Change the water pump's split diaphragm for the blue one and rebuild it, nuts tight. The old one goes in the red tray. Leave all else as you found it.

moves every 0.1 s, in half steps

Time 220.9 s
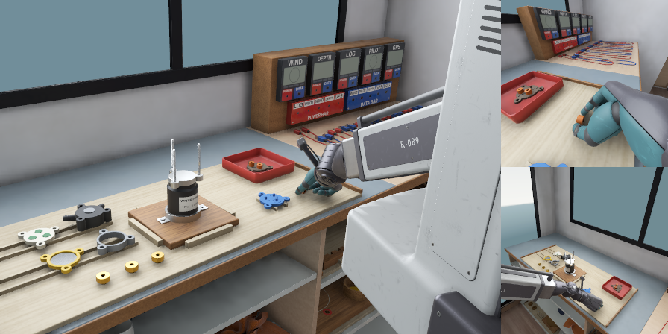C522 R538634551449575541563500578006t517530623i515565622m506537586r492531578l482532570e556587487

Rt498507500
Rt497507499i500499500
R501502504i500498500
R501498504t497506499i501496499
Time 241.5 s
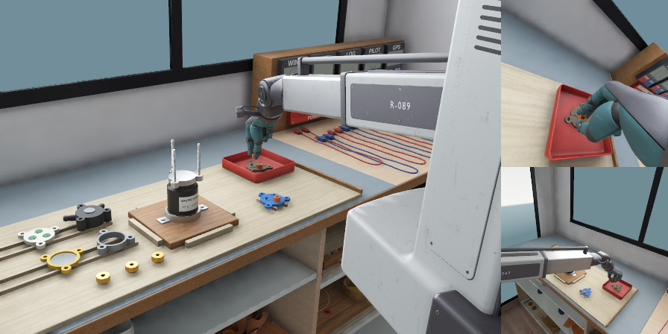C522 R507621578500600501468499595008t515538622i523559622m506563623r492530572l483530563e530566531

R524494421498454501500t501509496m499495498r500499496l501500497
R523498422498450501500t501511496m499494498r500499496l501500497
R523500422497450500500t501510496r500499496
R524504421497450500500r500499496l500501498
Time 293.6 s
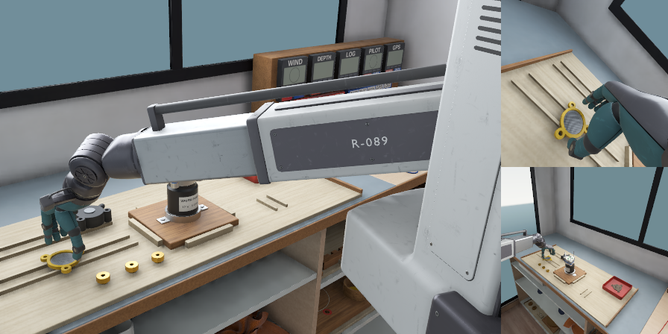C522 R416627463500600500423500564070t515505622i521590623m504590623r488591620l472590604e463571441

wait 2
R502508503500498500500
R502518503500496500500
R502524503
R501522502500498500500
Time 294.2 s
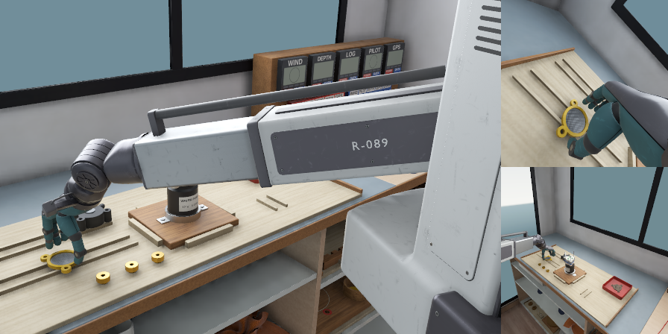C522 R416630463500600500422500563070t515505622i521590623m504590623r488591620l472590604e463573441

R501516502
R501512502
R501508502
R501504502
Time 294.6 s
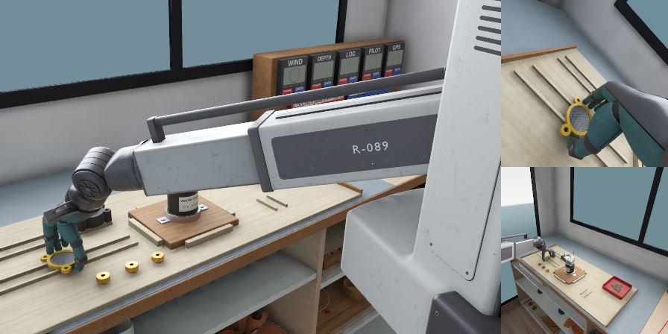C522 R416633463500600501422500562070t515505622i521590623m504590623r488591620l472590604e463576441

hold
hold
R501500502498498501500t500501500i500498500m500498500l500499501
Rt500504500i500495500m500495500r500496500l500496501
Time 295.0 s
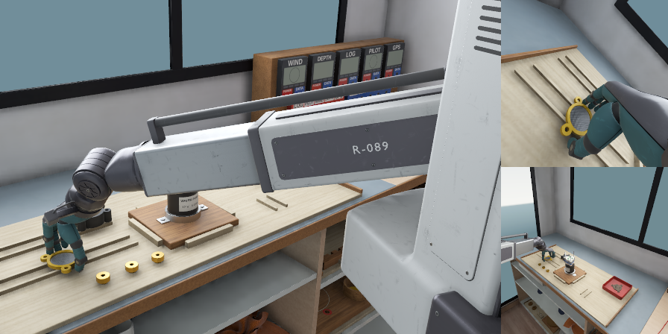C522 R416633463500600500421500562068t515506622i521589623m504589623r488590620l472590604e463576442

Rt500508500i500492500m500491500r500493500l500493502
Rt500510500m500489500r500490500l500491503
Rt500509500i500493500m500495500r500489500
Rt500499500i500498500m500495500r500496500l500498501
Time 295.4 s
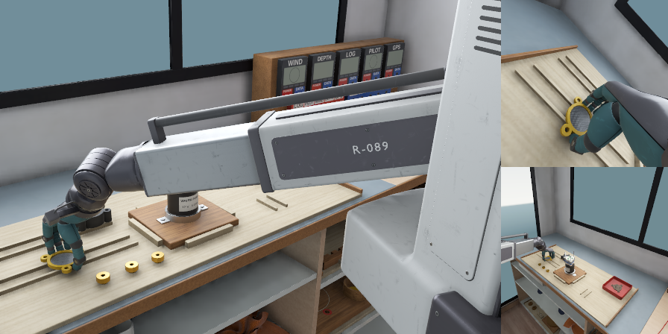C522 R416633463500600500421500561054t515512622i521583623m504580623r488579620l472581607e463576442

Ri500496500m500499500r500496500l500498500
Rt501507499i499493500m500497499r500497500l501497501
Rt501516498i499490500m500497499
R502498503500502500500t501518498m500496499
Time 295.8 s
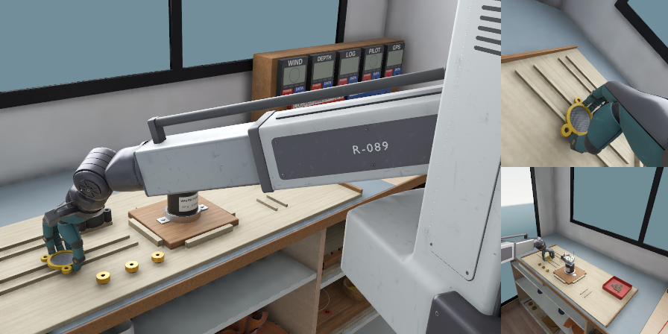C522 R416633463500600500421500562053t515513622i521582623m503579622r488576620l473578607e463576442

R502496503t501518497i500486499m501492499r500498500l500498500
R500494503r500496500l500496501
R501484502
R502474503
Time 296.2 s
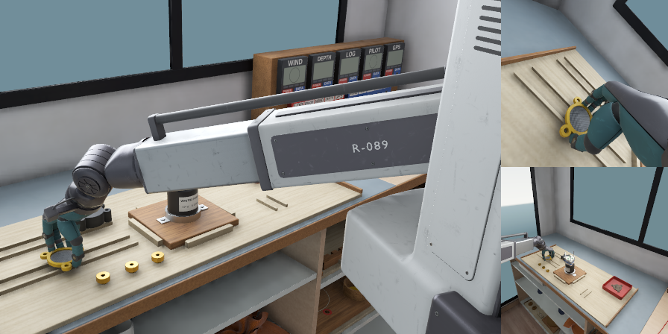C522 R416631463500600500422500562052t515513622i522581623m504578623r488572620l473574608e463575442

R506456505500504500500
R510440510500510500500
R518424519500516500500
R528412529500520500500
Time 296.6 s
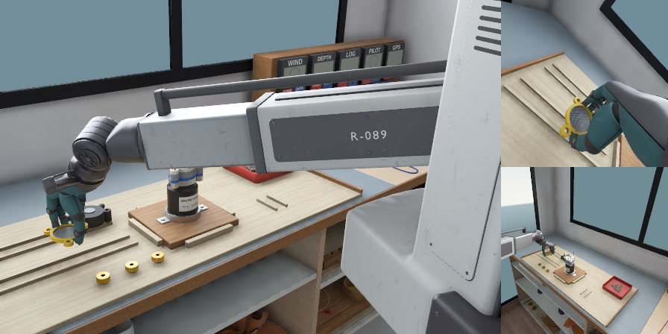C522 R419618465500600500427500569052t515513623i522581623m504578623r488572620l473574608e465565442

R543408538500526500500
R552410549500530500500
R559418554500530500500
R562426559500532500500
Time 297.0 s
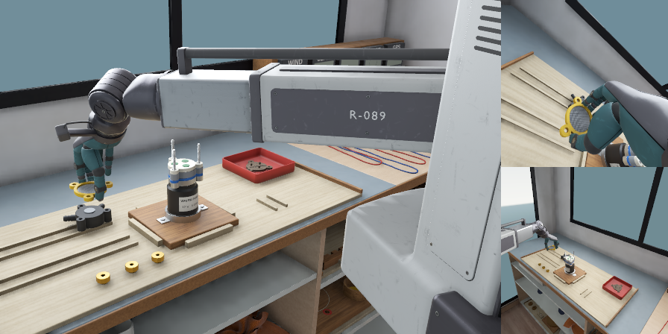C522 R430599475499600500443500582052t515513623i522581623m504579623r488572620l473574608e471549445

R567432562500534500500
R571438564500534497500
R574444568500532497500
R576450571500532500500
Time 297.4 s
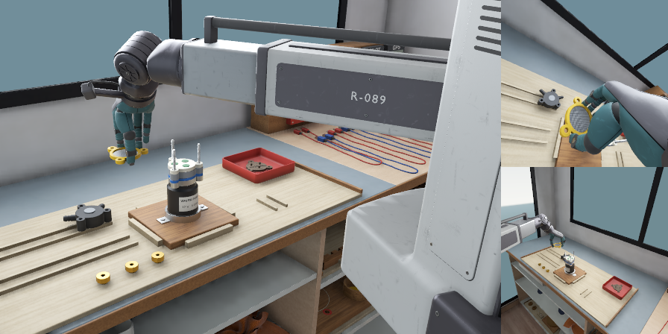C522 R445587489500600500464500593052t515513623i522581623m504579623r488572620l473574608e479537453

R579456571500532500500
R580462573502528499500
R576472571502524499500
R568482564500518500500
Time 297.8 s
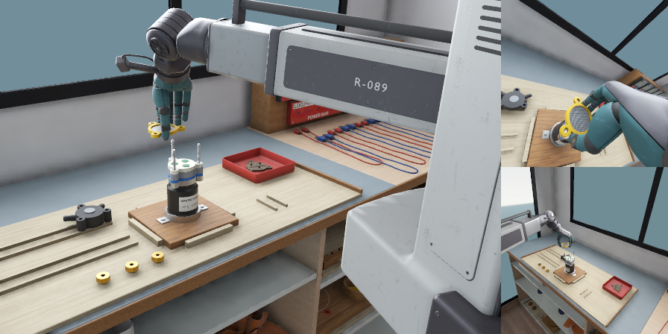C522 R460579503499600500483500599052t515513623i522581623m504578623r488572620l473574608e489531462

R552496549499512498500
R537510535500508497500
R520516520
R507516510
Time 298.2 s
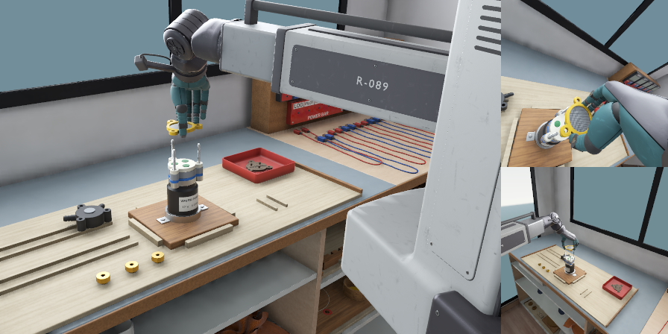C522 R467581509500600500488500599052t515513623i522581623m504579623r488572620l473574608e494531468

hold
R501502502
hold
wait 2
R500508500500504500500
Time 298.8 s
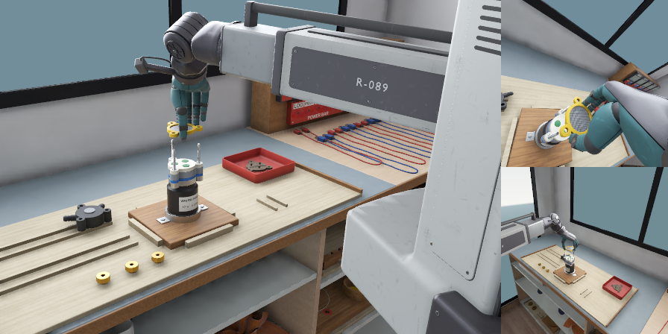C522 R467582509500600500488500599052t515513623i522581623m504578623r488572620l473574608e494532468

R499518498
R499522498
R500522500500502500500
R501520502
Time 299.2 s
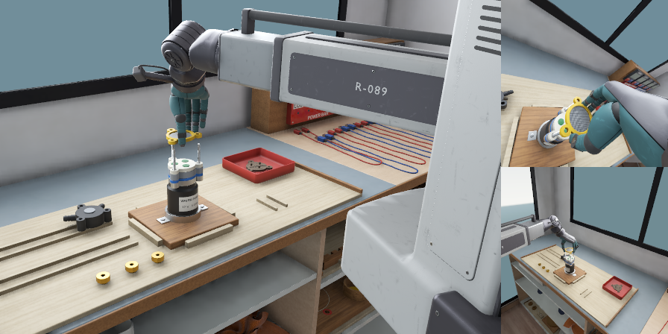C522 R467586508500600500490500600052t515513623i522581623m504578623r488572620l473574608e493536467

R501516502
R502512503
R504508505
R505506506
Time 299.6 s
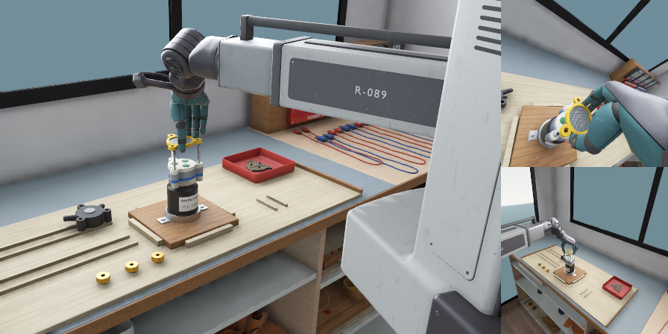C522 R467589509500600500491500600052t515513623i522581623m504578623r488572620l473574608e493538468

R505508506
R504508505
R500508503
hold
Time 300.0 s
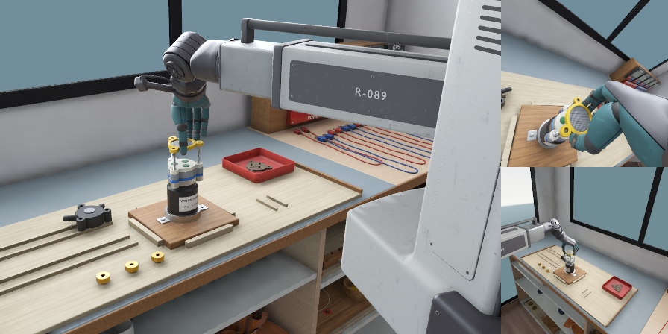C522 R467591509500600500491500600052t515513623i522581623m504578623r488572620l473574608e494540468

R501502502
hold
hold
hold
R501510502
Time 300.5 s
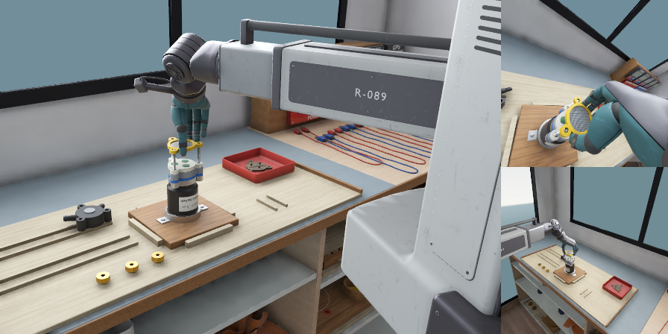C522 R467591509500600500491500600052t515513623i522581623m504579623r488572620l473574608e494540468

R501520502
R501526502
R501530502
R501530502
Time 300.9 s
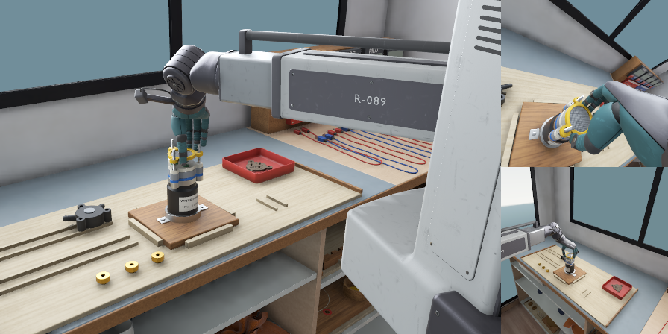C522 R467597509500600500491500600052t515513623i522581623m504579623r488572620l473574608e494544468

R501526502
R501518502
R501510502
R501506502
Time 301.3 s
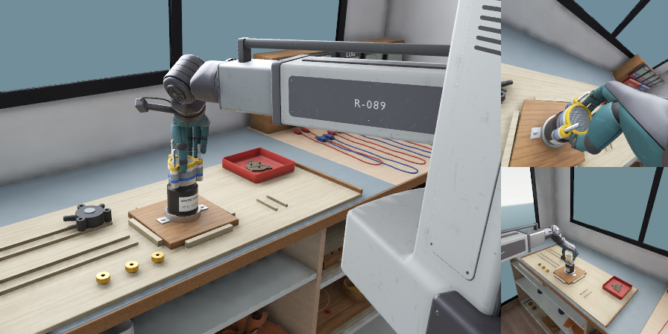C522 R467600509500600500490500600052t515513623i522581623m504579623r488572620l473574608e494548468

hold
hold
Rt502518496m499493499
hold
hold
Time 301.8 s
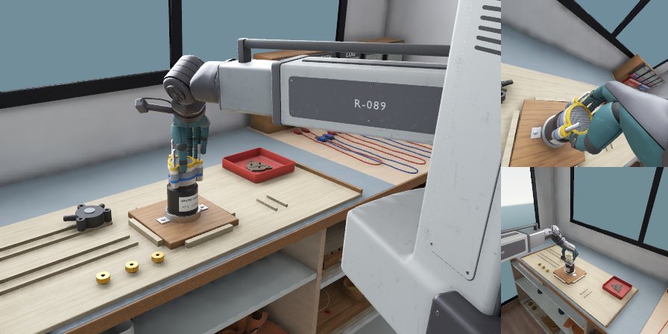C522 R467601509500600500491500600052t515513622i522582623m503579623r488572620l473574608e494548468

Rt501509499i500493500m501496500
R502500503498498501500t500499500i500499500m501500500
Ri500501500m501500500r500501500l500501500
R502500503500500500500t500499500m500501500
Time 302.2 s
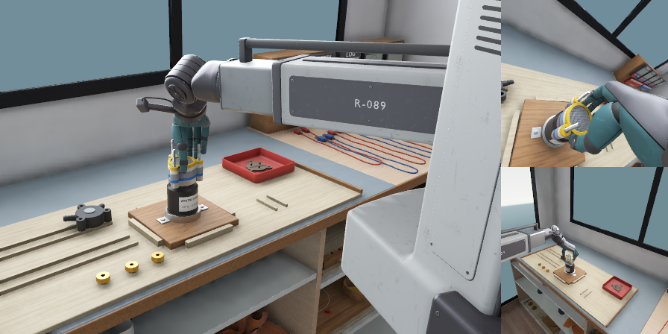C522 R467600509500600500490500599055t515512623i522583623m504580623r488572620l473574608e494548468

R500496503t500499500i500501500r500502500l500502500
R501490502m500501500r500502500l500502500
R501478502t500495499i500505500m500505499r500506500l500506499
R501464502t500493499i500507499m500509499r500511500l500512497
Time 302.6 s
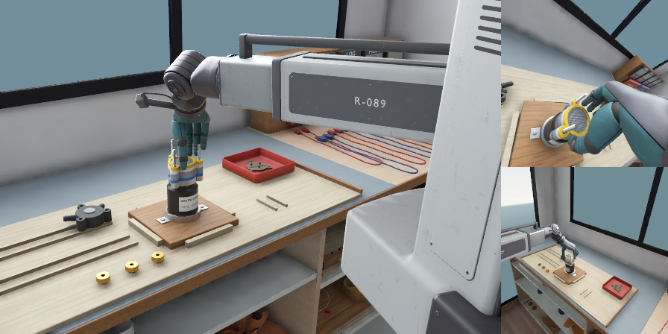C522 R467597509500600500490500599061t515509622i522586623m504583623r488576620l473578607e494546468

R501446502t500492499i500509499m500511499r500517500l500516496
R498432501t500492500i499509498m500511500r500518499
R477426499500496500500t500493500m500508500r500514499l500509497
R452432495500488500500t500496500l499506498
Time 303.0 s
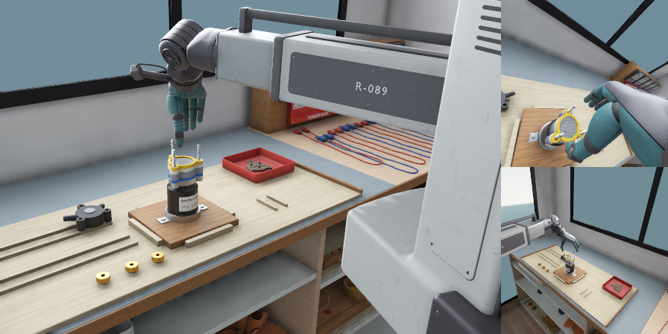C522 R464583508500600500488500599082t515499622i521596621m504596623r488596619l472593603e492535468

R416464489500478500500i500501500
R389500486500470500500l500502499
R381530485498464501500
R386546486498460501500
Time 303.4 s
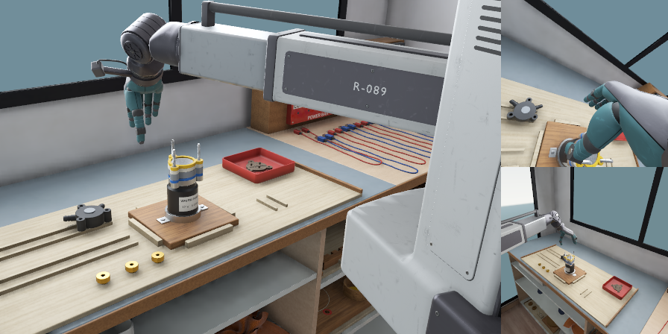C522 R441584505501600500466500594083t515498622i521597621m504596622r488598619l472596601e477533468

R393564486500458503500
R402578487500458503500
R416594489498460501500
R431604493498462501500
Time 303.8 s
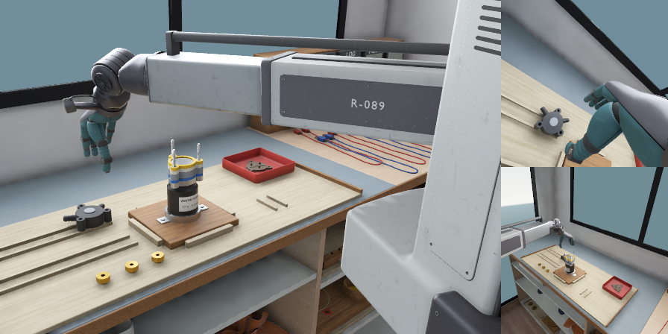C522 R421601502501600500440501580083t515498622i521597621m504596622r488598619l472596601e463546470

R452602495500470503500
R472590498500478503500
R487574499500484503500
R496556501501490502500
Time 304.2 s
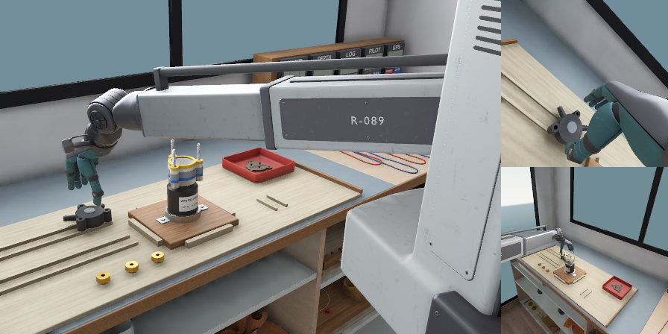C522 R415619501500600500428500570083t515498622i521597621m504596622r488598619l472596601e459562473

R501536502
R501520502
R503510500498500501500
hold
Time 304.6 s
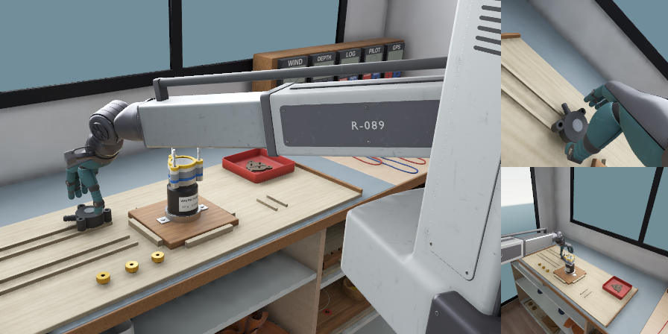C522 R415623501500600500427500569083t515498622i521597621m504596622r488598619l472596601e459567473

R502500503
hold
hold
hold
R502510503500502500500
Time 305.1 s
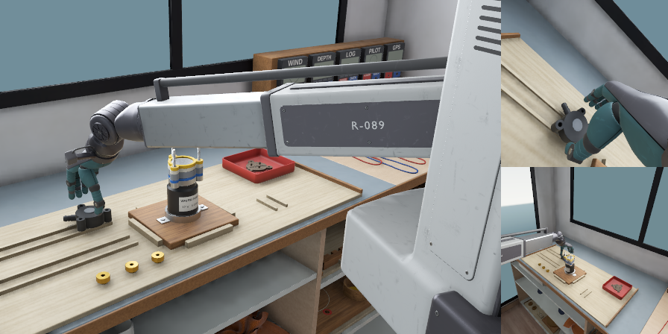C522 R415623501500600500428500569083t515498622i521597621m504596622r488598619l472596601e459567473

R504522505
R502526503
R502524503
R501518502
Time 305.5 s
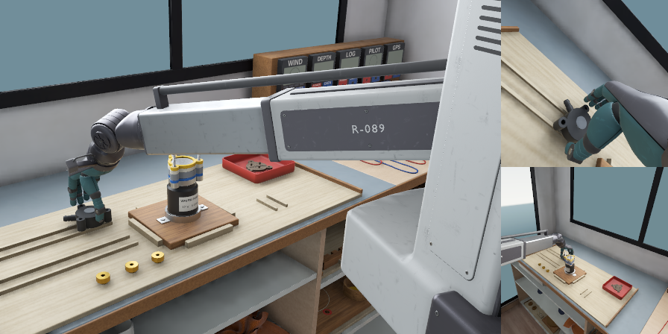C522 R415628502500600500428500570083t515498622i521597621m504596622r488598619l472596601e459572474

R501512502500502500500
R501506502
R501504502
hold
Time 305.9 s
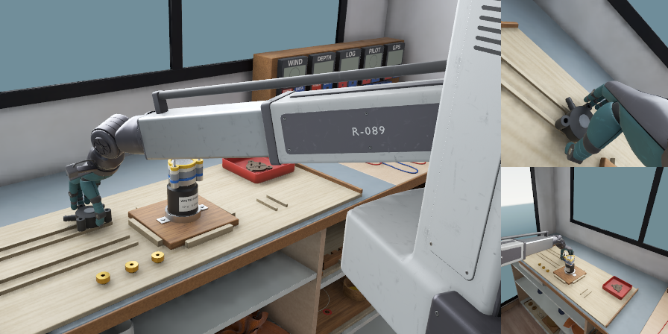C522 R415630502500600500429500570083t515498622i521597621m504596622r488598619l472596601e459573474

hold
hold
R501498502500498500500t500503500m500495500r500495500l500498501
Rt500507500i500496501m500492500r500492500l500496502
Rt500510500i500493501m500489500r500489500l500493503
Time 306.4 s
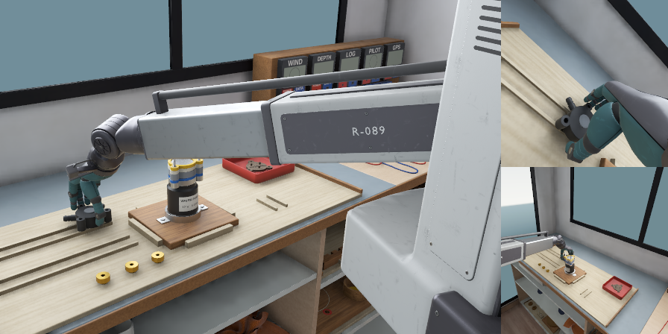C522 R415630502500600500428500570078t515501622i521596621m504592623r488594619l472594602e459573474

R501500502t500511500i500491501m500489500r500489500l500491503
Ri500491501m501500500r500494500l500490503
Rt500497500r500494500l500497501
Rt500506500i500492501m500497500l500497501
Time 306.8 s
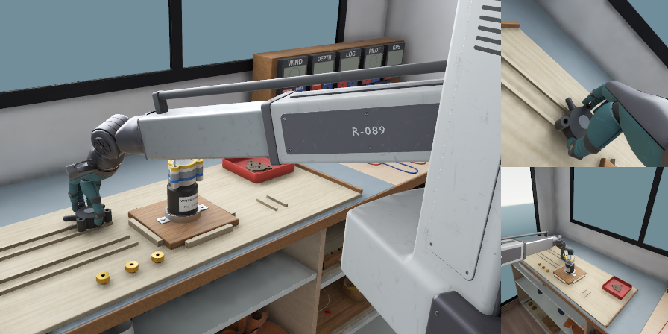C522 R415630502500600500428500570069t515505622i521589622m504589623r488584619l472584606e459573474

Rt501514500i500489501m500493500
Rt501524498i499487500m500492499
Rt501522498i499488500m500493500
Rt501523497i499489500m501489499r500497500l500497501
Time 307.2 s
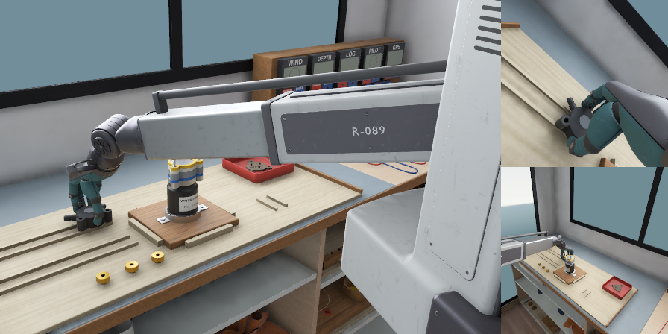C522 R415630502500600500428500570063t516508622i522583623m503589623r488581619l472583606e459573474

Rm502487499
R501498502
R501494502t500520497
R501484502
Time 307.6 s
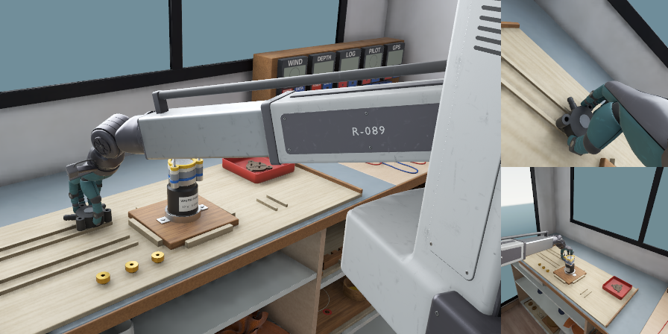C522 R415629502500600500428500570062t516509622i523582623m503590623r488578619l472580607e459573474

R502472503500502500500
R504454502
R507438503t499520497i497489500m502485499
R515416504500502500500
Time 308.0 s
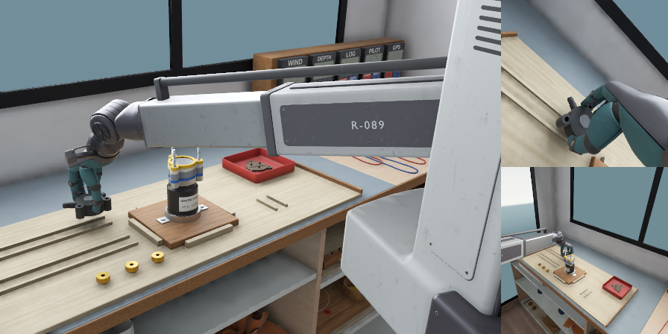C522 R416621502500600500429500570062t516509623i523583623m503590623r488578619l472580607e460565473

R524402505
R535398507500504500500
R546400509
R557406511498504501500
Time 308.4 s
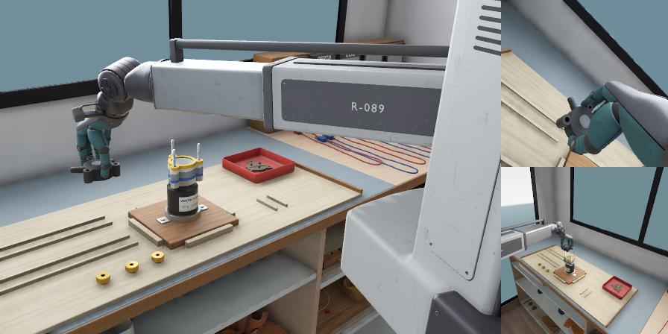C522 R423600503500600500430500572062t515509623i522582623m502590623r488578619l472580607e466548473

R565414512
R577424514499504498500
R584434513i498490499m503485498
R591442516500504500500
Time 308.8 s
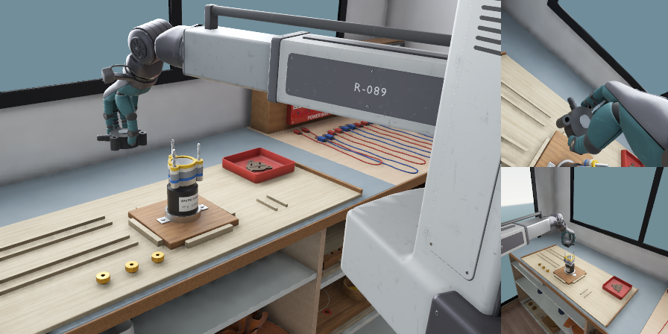C522 R438583505500600500432500573062t515509623i522582623m502590623r488578619l472580607e481534474

R596452517500504500500
R596466517
R591480516499502498500
R574494513
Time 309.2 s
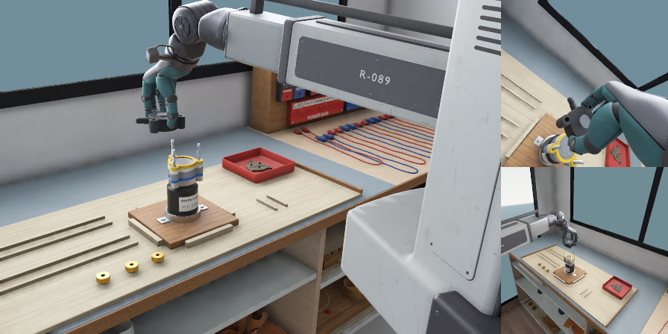C522 R458576508499600500434500575062t515509623i522582623m503590623r488578619l472580607e499527475

R551506510
R527514507
R511514505
hold
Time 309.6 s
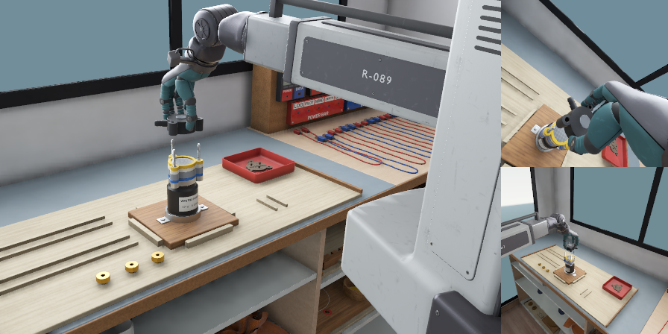C522 R465578509500600500434500575062t515509623i522582623m503590623r488578619l472580607e505529475

R501502502
hold
hold
Rt499520497i497490500m504485499
hold
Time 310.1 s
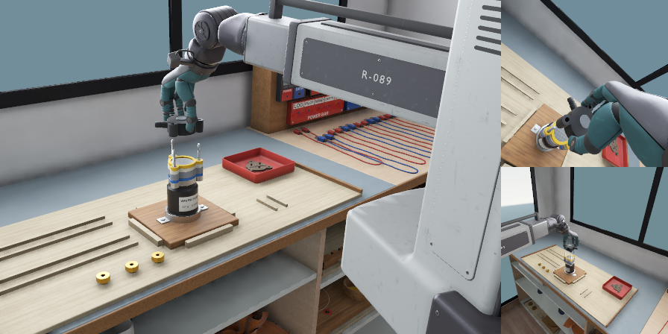C522 R465578509500600500434500575062t515509623i522582623m503590623r488578619l472580607e505530475

hold
hold
R500506500500496500500
R500514497500492500500
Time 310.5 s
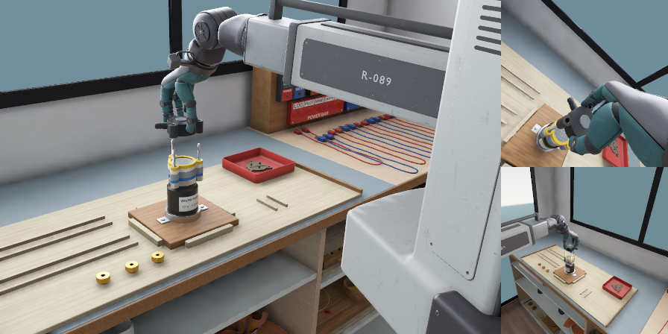C522 R464579509500600500432500574062t514509623i522582623m504591623r488578619l472580607e505530475

R500520497
R502522499t502520497m503484498
R503520500
R502514503
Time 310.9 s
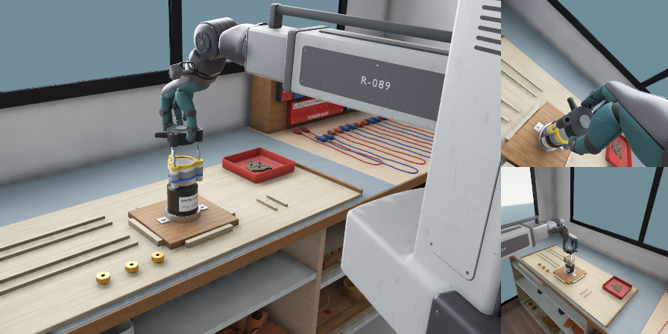C522 R465584508500600500431500573062t515509623i522582623m504591623r488578619l472580607e505534475

R501510504
R502508506
R502508506
R502506506
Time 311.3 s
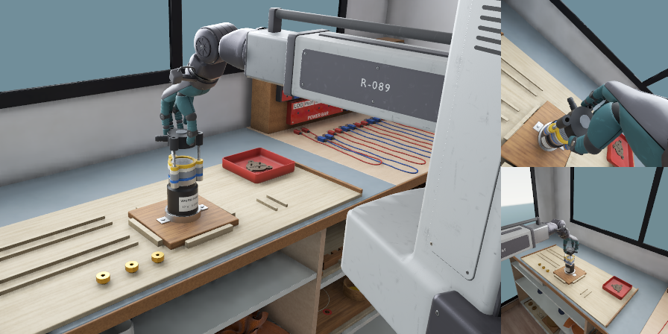C522 R465586509500600500431500573062t515509623i522582623m504591623r488578619l472580607e505535476

R501506504
R501508502
hold
hold
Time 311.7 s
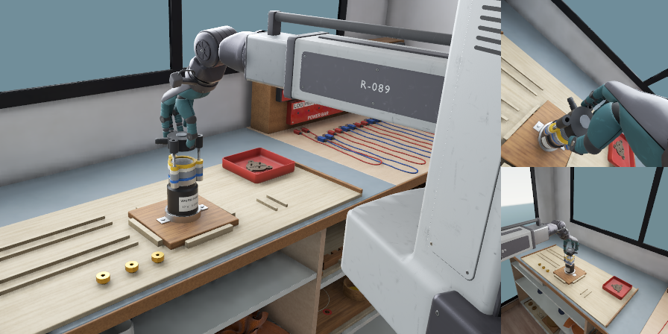C522 R464587509500600500431500573062t515509623i522582623m504590623r488578619l472580607e505537476

hold
R501508502
R501518502
R501522502
R501520502
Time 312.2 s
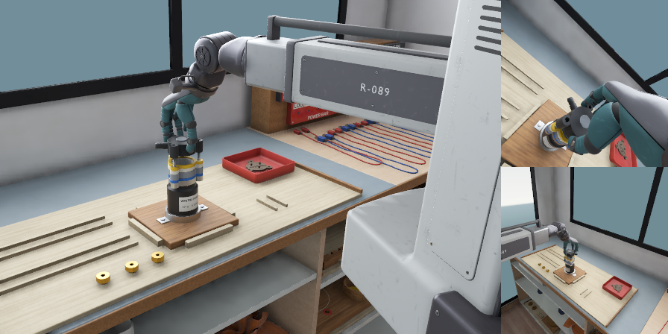C522 R465590509500600500431500573062t515509623i522582623m504590623r488578619l472580607e505539476

R502520503t502520497i496490499
R502520503
R501516502
R501510502
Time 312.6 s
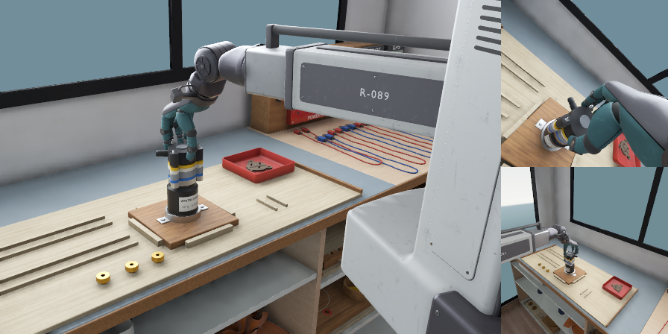C522 R465594509500600500431500573062t516509623i521582623m504590623r488578619l472580607e505543476

hold
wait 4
R501502502t500511499i498495500m502492500
R501502502500498500500t501500500i501500500m500499500
Rt500499500i500501500m500501500r500501500l500501500
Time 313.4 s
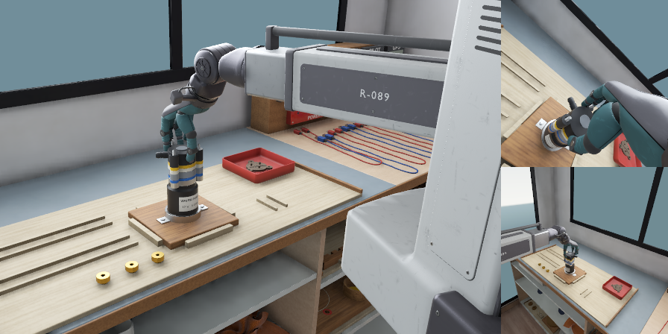C522 R465595509500600500431500572063t516508623i522583623m503591623r488578619l472580607e505543476

R501500502500500500500t500499500
R501496502t500499500i499501500m501501500r500502500l500502500
R502490503t500499500i499501500r500502500
R502478503t500495499i499506500m501504500r500506500l500505499
